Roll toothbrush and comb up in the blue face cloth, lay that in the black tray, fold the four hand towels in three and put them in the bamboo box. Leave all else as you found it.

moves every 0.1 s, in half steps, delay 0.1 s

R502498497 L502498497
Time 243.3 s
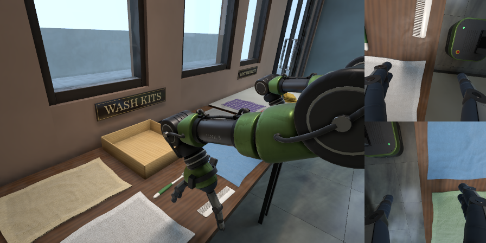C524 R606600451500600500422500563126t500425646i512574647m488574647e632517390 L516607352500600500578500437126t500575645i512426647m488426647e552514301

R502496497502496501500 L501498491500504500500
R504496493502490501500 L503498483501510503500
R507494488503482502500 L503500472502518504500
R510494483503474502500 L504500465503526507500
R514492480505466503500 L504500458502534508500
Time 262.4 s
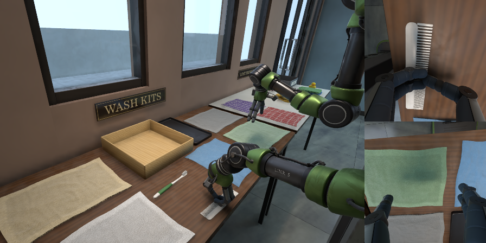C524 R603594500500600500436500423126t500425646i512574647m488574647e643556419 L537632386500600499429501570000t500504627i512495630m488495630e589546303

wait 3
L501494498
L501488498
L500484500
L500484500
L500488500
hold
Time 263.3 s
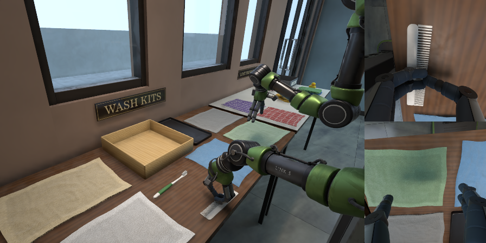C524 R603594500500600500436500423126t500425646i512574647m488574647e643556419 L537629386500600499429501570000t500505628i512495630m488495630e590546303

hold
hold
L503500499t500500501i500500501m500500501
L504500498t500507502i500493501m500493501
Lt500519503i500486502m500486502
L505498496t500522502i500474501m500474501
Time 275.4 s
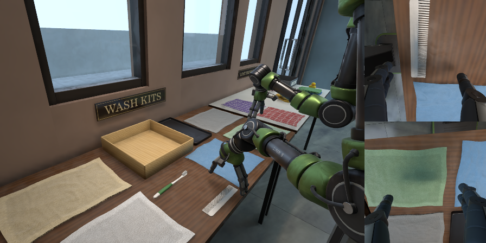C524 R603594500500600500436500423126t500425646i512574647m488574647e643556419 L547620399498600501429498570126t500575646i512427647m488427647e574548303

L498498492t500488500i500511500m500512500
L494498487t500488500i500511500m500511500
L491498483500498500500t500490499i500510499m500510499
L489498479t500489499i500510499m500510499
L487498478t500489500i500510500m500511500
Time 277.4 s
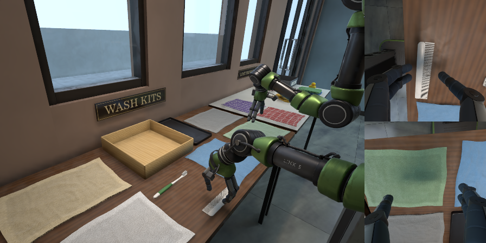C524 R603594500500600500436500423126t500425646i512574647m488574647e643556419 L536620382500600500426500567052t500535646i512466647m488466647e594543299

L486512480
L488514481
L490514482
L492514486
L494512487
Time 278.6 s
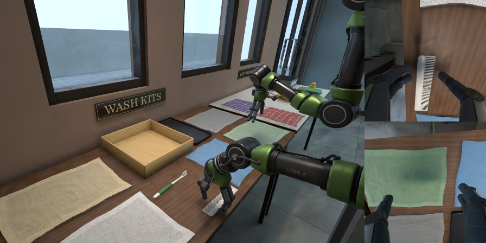C524 R603594500500600500436500423126t500425646i512574647m488574647e643556419 L532624377500600500426500567052t500535646i512466647m488466647e602543305

L500512500
L500514500500498500500
L500516500
L502516501
L500514500
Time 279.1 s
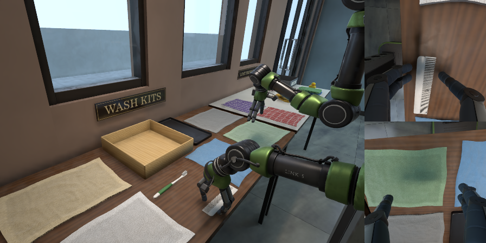C524 R603594500500600500436500423126t500425646i512574647m488574647e643556419 L532626377500600500425500566052t500535646i512466647m488466647e601543305

L500510500
hold
hold
hold
L501502498t500495500i500505500m500505500
hold
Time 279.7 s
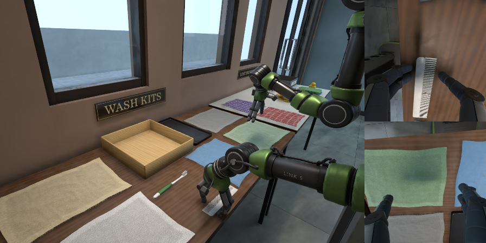C524 R603594500499600500436500423126t500425646i512574647m488574647e643556419 L532628377500600500425500566052t500535646i512466647m488466647e600544306

Lt500495500i500505500m500505500
Lt500495500i500505500m500505500
Lt500495500i500505500m500505500
Lt500495500i500505500m500505500
Lt500495500i500505500m500505500
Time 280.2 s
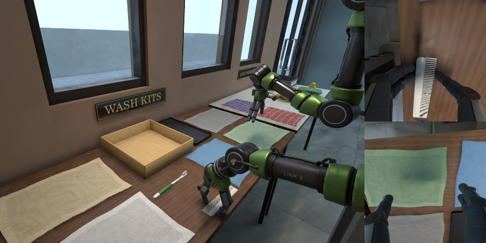C524 R603594500499600500436500423126t500425646i512574647m488574647e643556419 L532628377500600500425500566037t500527646i512472647m488474647e600544306

Lt500495500i500505500m500505500
Lt500495500i500505500m500505500
Lt500500499i500505500m500501500
Lt500498499i500501499m500502499
Lt500497499i500501499m500502499
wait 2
Li500502500
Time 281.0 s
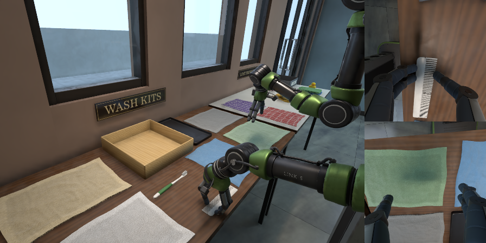C524 R603594500499600500436500423126t500425646i512574647m488574647e643556419 L532628377500600500425500566031t500524645i512476647m488476646e600544306

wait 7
L504502498498494499500t500498500i500501500
L506502494499490497500t500500499i500500499m500501500
L511502490499484497500t500502500i500499500m500499500
L514502488499478497500t500503500i500498500
L517500487499472497500
L520502486498468496500m500499500
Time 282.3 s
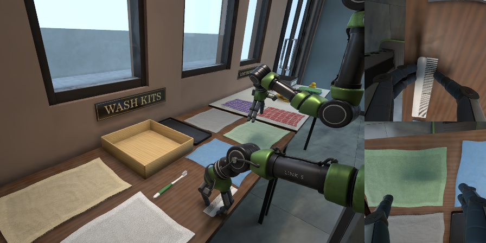C524 R603594500500600500436500423126t500425646i512574647m488574647e643556419 L533628376501600500420501560033t500526645i512476646m488475647e599543304

L520502486498466499500
L520502486498466499500
L522502487500466500500t500500501
L522502490500466500500
L522502490498466499500t500499501
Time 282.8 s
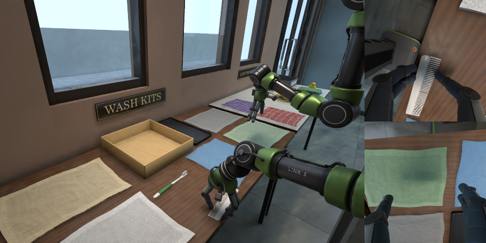C524 R603594500499600500436500423126t500425646i512574647m488574647e643556419 L537628373502600500408502539036t500528645i512475646m488474647e594542297

L524502491498466499500
L523504493498466499500t500498500
L522504494500466500500
L524504495500466500500
L525502496500466500500t500498499
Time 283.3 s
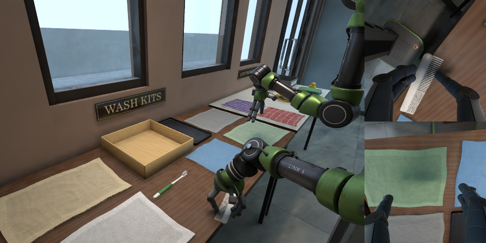C524 R603594500500600500436500423126t500425646i512574647m488574647e643556419 L542628372502600500401502512036t500528646i512475646m488474647e582542292

L524502498499466497500
L523502500499466497500
L525502501498466499500t500498500m500501500
L525502501500466500500
L524502503500466500500
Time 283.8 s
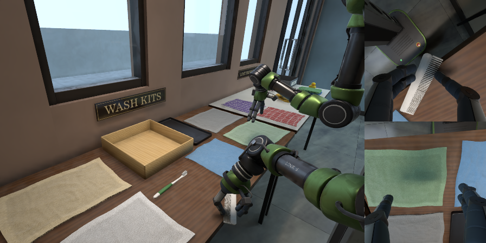C524 R603594500500600500436500423126t500425646i512574647m488574647e643556419 L547628372502600501401502489036t500527645i512474646m488474647e575543293

L523502504500466500500
L525502505498466499500
L524502507499468497500
L523502509499470497500
L519502507501472498500
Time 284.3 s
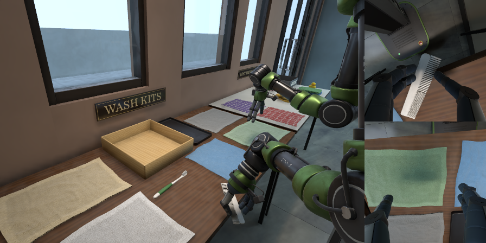C524 R603594500500600500436500423126t500425646i512574647m488574647e643556419 L551628373501600501407502464034t500526645i512474646m488475647e569546296

L516500507500476500500t500501500
L511500504500482500500
hold
hold
L503498499500498500500
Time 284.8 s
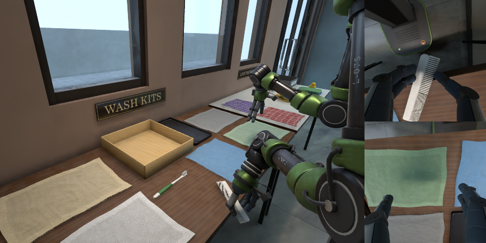C524 R603594500500600500436500423126t500425646i512574647m488574647e643556419 L554629374502600502414502450035t500526645i512474646m488475647e567547300

hold
hold
hold
Lt500504500i500496500m500496500
Lt500507500i500493500m500493500
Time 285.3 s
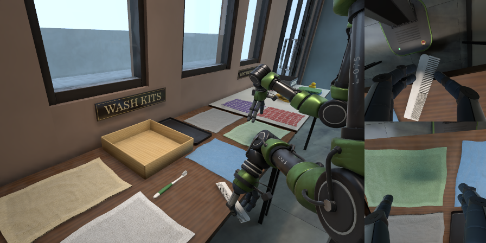C524 R603594500500600500436500423126t500425646i512574647m488574647e643556419 L555628374502600501414502449035t500526645i512474646m488475647e567547300

hold
hold
hold
hold
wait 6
L499502497500510500500
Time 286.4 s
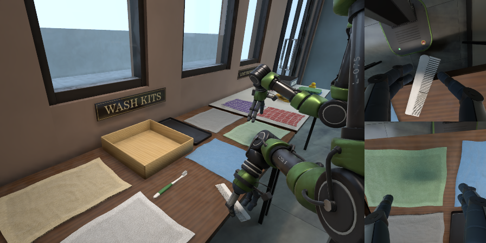C524 R603594500500600500436500423126t500425646i512574647m488574647e643556419 L555628374502600501414502449048t500533646i512468647m488468647e567547300

L499502495500522500500
L500502493500530500500
L501502491500530500500
L501504494499520502500
L500506496
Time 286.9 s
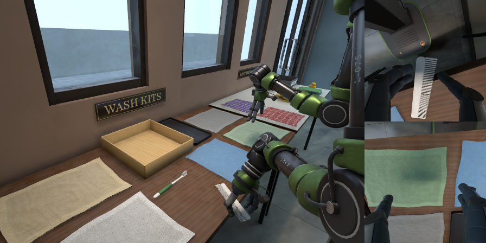C524 R603594500500600500436500423126t500425646i512574647m488574647e643556419 L555629373502600501407502464048t500533645i512468647m488468647e566546297

L501506498
L501506498
hold
hold
hold
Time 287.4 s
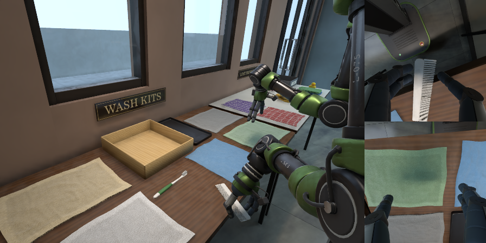C524 R603594500500600500436500423126t500425646i512574647m488574647e643556419 L554630373501600501406501466048t500533645i512468647m488468647e565546297

Lt500496500i500504500m500504500
Lt500495500i500505500m500505500
Lt500495500m500505500
Lt500495500i500505500m500505500
Lt500495500i500505500m500505500
Lt500499500i500505500m500505500
Lt500498499i500501499m500502499
Lt500495498i500503499m500503499
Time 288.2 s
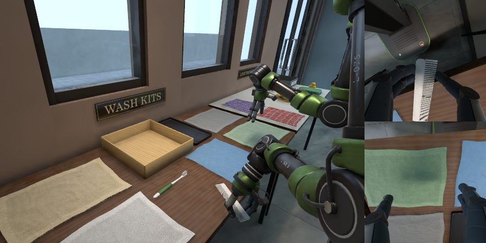C524 R603594500500600500436500423126t500425646i512574647m488574647e643556419 L554630373501600501406501466037t500528646i512474647m488474647e565546297

Li500502499m500502499
Lt500494499
Lt500495499m500504499
hold
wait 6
L501484503
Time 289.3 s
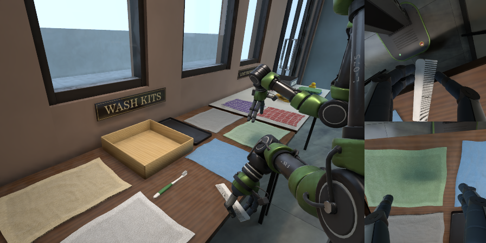C524 R603594500500600500436500423126t500425646i512574647m488574647e643556419 L554630373501600501406501466036t500527645i512473646m488473647e565546297

L500468507501502498500
L497456517500506500500
L495454527500512500500
L493458543499524502500
L491466558499534502500
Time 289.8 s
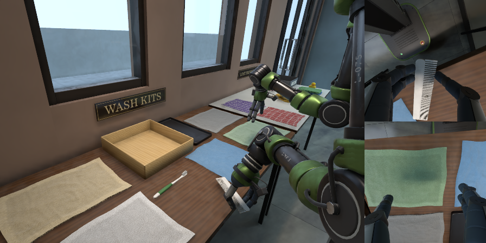C524 R603594500500600500436500423126t500425646i512574647m488574647e643556419 L554622377502600500404502473036t500527645i512473646m488473647e566546298

L491476569499540502500
L493484575499542502500
L496490577501542503500
L500494579502542501500
L502498578502544501500
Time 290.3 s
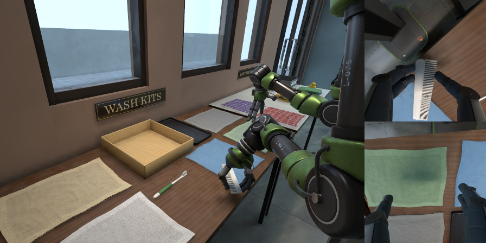C524 R603594500500600500436500423126t500425646i512574647m488574647e643556419 L552619394500600500400501504036t500527645i512473646m488473647e567551308

L502502578500544500500
L504502579500544500500
L504502579502542501500
L504500579503542499500
L504500579503542499500
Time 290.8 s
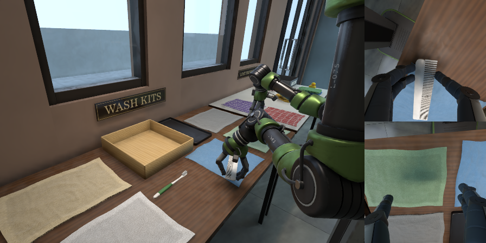C524 R603594500500600500436500423126t500425646i512574647m488574647e643556419 L553619409500600499406500533036t500527645i512473646m488473647e567554317

L503504576500542500500
L505508573500542500500
L506512569500536500500
L507518562501530498500
L506524552501520498500
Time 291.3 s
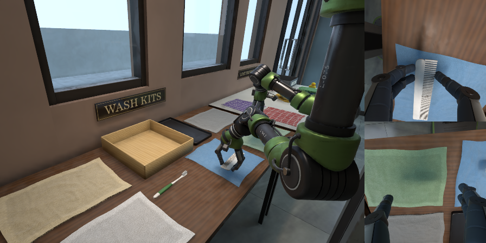C524 R603594500500600500436500423126t500425646i512574647m488574647e643556419 L554621427500600499421501562036t500527645i512473646m488473647e568556331

L506526541499512497500
L506518525
L504508512501502498500
L502502501
hold
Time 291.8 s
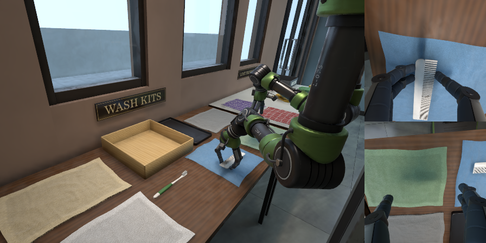C524 R603594500500600500436500423126t500425646i512574647m488574647e643556419 L555625433502600498425502566036t500527645i512473646m488473647e568556337

hold
hold
hold
L501502498
L501506498
L502510497
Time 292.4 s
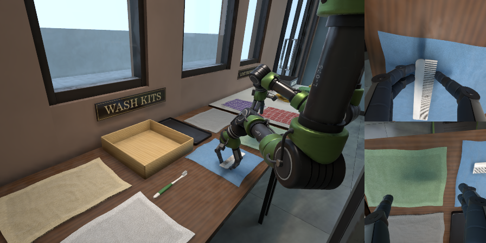C524 R603594500500600500436500423126t500425646i512574647m488574647e643556419 L554625433502600499425502566036t500527645i512473646m488473647e568556337

L502510497502500501500
hold
hold
L501500498
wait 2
Lt500497499m500503499
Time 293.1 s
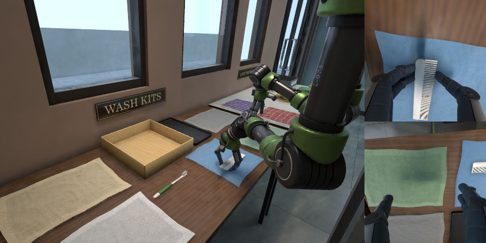C524 R603594500500600500436500423126t500425646i512574647m488574647e643556419 L554627433501600499425502566036t500527645i512473646m488473647e568556337

Lt500499500i500501500m500501500
Lt500501500i500499500m500499500
Lt500502500i500498500m500498500
Lt500503500i500496500m500496500
Lt500504500i500495500m500495500
Lt500504500i500496500m500496500
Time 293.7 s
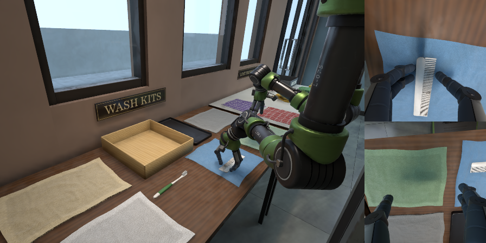C524 R603594500500600500436500423126t500425646i512574647m488574647e643556419 L554627433501600499425502566042t500529645i512471647m488470647e568556337

hold
Lt500502500
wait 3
L498482496t500499500i500501500m500501500
L494466494t500496500i500503500m500504500
L486454489t500497500
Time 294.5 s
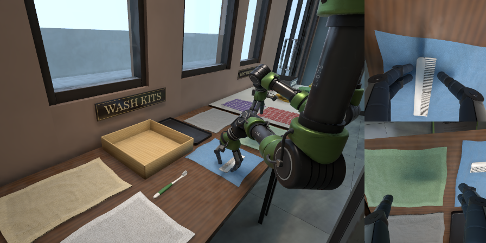C524 R603594500500600500436500423126t500425646i512574647m488574647e643556419 L554626433501600499425502566048t500533645i512468647m488468647e568556337

L474452485i500502500m500502500
L455460473499496502500t500496499i500504499m500504499
L437472465499494502500t500499500i500501500m500501500
L419484456499492502500t500496499i500503499m500504499
L409492450502492501500t500500501i500500501m500501500
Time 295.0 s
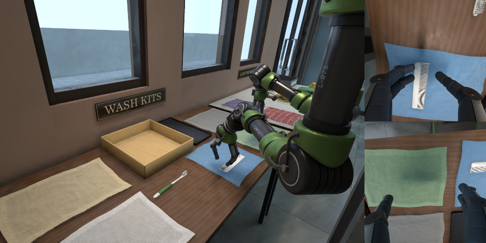C524 R603594500500600500436500423126t500425646i512574647m488574647e643556419 L547618429501600499424502565039t500528645i512472646m488472646e569556333

L405494448502492501500t500497500i500503500m500503500
L403496447501492503500t500501501i500500501m500499501
L402496449499492502500
L402496449501492503500
L402496449501492503500
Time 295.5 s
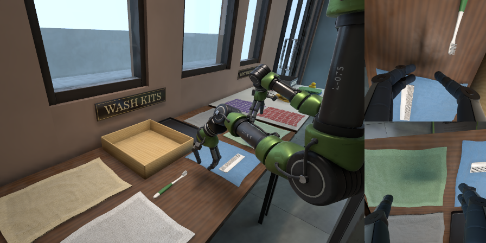C524 R603594500500600500436500423126t500425646i512574647m488574647e643556419 L526616418501600499420501560037t500528645i512473647m488473647e573556329

L405498448501492503500
L407500449499492502500
L412504452499492502500
L421510457499494502500
L432520462499494502500
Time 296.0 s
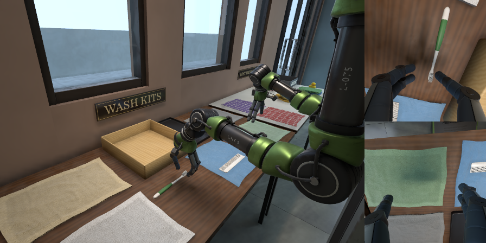C524 R603594500500600500436500423126t500425646i512574647m488574647e643556419 L505616408501600500416501555038t500528646i512472647m488473647e575556332

L447526468
L461528475498498499500
L480520483
L491510492
hold
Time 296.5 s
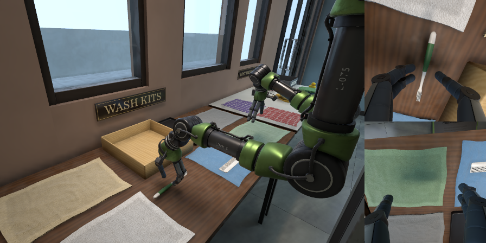C524 R603594500500600500436500423126t500425646i512574647m488574647e643556419 L493622401501600499415502553038t500528646i512472647m488473647e573556336

hold
hold
L501502498t500498499i500502499m500502499
L499508497t500495499i500504499m500504499
L497514493t500499500i500502500m500502500
L495518492500498500500t500496499i500503499m500503499
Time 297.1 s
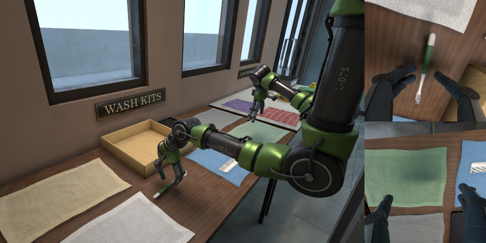C524 R603594500500600500436500423126t500425646i512574647m488574647e643556419 L493623401501600499415502553034t500525645i512474646m488475646e573556336

L495522492t500500501i500502500m500501500
L495522492t500498500m500502500
L495520492t500497500i500502500m500502500
L497514493t500499500i500500501m500500501
L498508496t500501500
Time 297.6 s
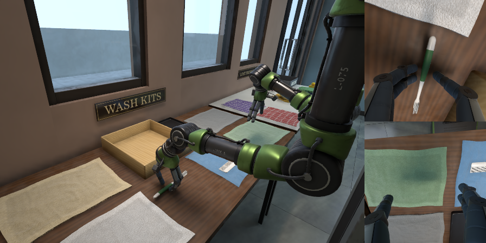C524 R603594500500600500436500423126t500425646i512574647m488574647e643556419 L492628400501600499415502552029t500523645i512477646m488477646e572556337

L501504498500498500500
L501500498
hold
Lt500502501
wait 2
Lt500496501i500506500m500506500
Lt500495500
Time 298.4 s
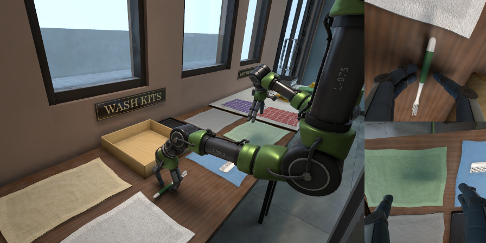C524 R603594500500600500436500423126t500425646i512574647m488574647e643556419 L491628399501600499414502551031t500524645i512476647m488476647e572556337

Lt500495500i500506500m500506500
Lt500494500i500506500m500506500
Lt500494500i500506500m500506500
Lt500494500i500506500m500506500
Lt500494500i500506500m500506500
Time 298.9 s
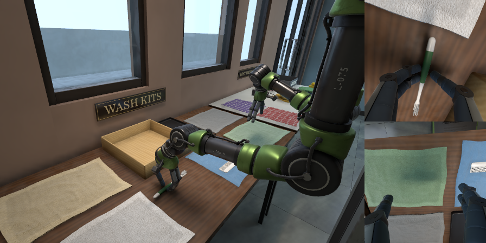C524 R603594500500600500436500423126t500425646i512574647m488574647e643556419 L491628399501600499414502551016t500518646i512484647m488484647e572556337

Lt500494500i500506500m500506500
Lt500499499i500506499m500501499
Lt500496498i500503498m500504498
Lt500494497i500504497m500505497
Li500502498m500504498
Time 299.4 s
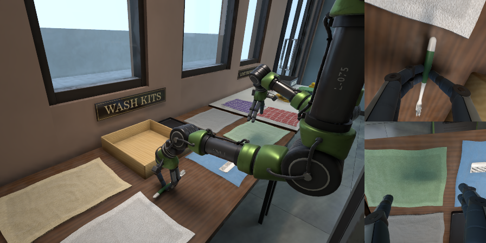C524 R603594500500600500436500423126t500425646i512574647m488574647e643556419 L491628399501600499414502551009t500515646i512489647m488488647e572556337

hold
Lm500503499
hold
hold
hold
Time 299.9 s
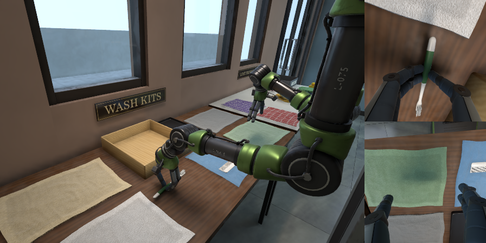C524 R603594500500600500436500423126t500425646i512574647m488574647e643556419 L491628399501600499414502551008t500514645i512489646m488488647e572556337

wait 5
L506488501
L513474505
L524464514500502500500
L538466523500504500500i500503499m500503499
L555472533500506500500i500502500
